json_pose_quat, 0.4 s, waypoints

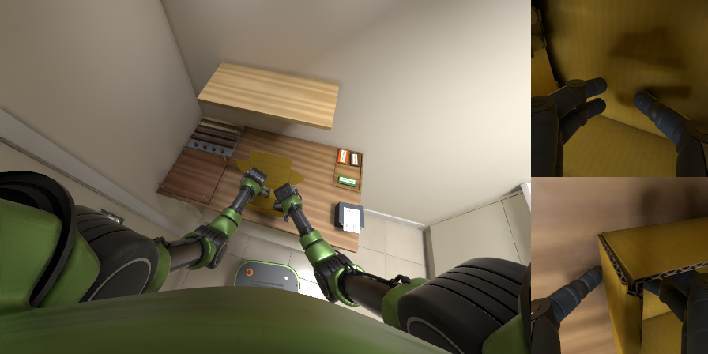R 443 -32 26, 12 28 -95, 9 95 29, 38, tips 0 -26 145, 12 29 147, -12 28 147. L 511 80 28, 9 -39 -92, 17 91 -38, 26, tips 0 22 145, 12 -20 146, -12 -21 147. Base. Head 8 61. Camera 94 9 981, 48 7 -87, 14 -99 0
{"right": {"position": [0.443, -0.032, 0.026], "rotation": [0.052, 0.053, 0.987, 0.145], "gripper": 0.038, "thumb": [0.000, -0.026, 0.145], "index": [0.012, 0.029, 0.147], "middle": [-0.012, 0.028, 0.147]}, "left": {"position": [0.511, 0.080, 0.028], "rotation": [0.058, 0.073, 0.976, -0.197], "gripper": 0.026, "thumb": [0.000, 0.022, 0.145], "index": [0.012, -0.020, 0.146], "middle": [-0.012, -0.021, 0.147]}, "base": [0.000, 0.000, 0.000], "head": [0.137, 1.065]}

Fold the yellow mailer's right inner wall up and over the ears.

{"right": {"position": [0.444, -0.036, 0.024], "gripper": 0.031, "thumb": [0.000, -0.020, 0.145], "index": [0.012, 0.027, 0.146], "middle": [-0.012, 0.025, 0.147]}, "left": {"position": [0.508, 0.079, 0.018], "rotation": [0.055, 0.072, 0.975, -0.203], "gripper": 0.045, "thumb": [0.000, 0.041, 0.149], "index": [0.012, -0.021, 0.146], "middle": [-0.012, -0.021, 0.146]}}
